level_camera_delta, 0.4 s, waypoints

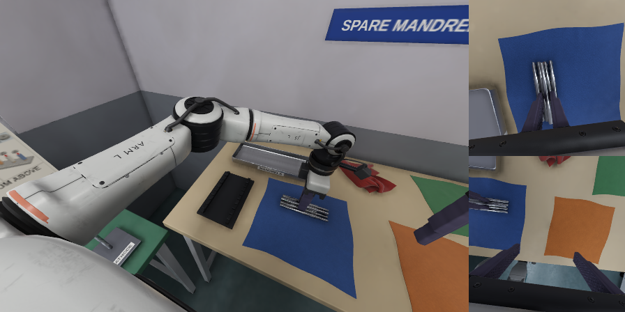R 415 301 98, 0 100 0, 91 0 -42, 128. L 227 455 296, 0 100 -1, -40 -1 -92, 16. Base. Head 25 40. Camera 1330, 0 64 77, 100 0 0

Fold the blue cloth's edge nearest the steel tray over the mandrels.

L494472511501500500500 B500500500
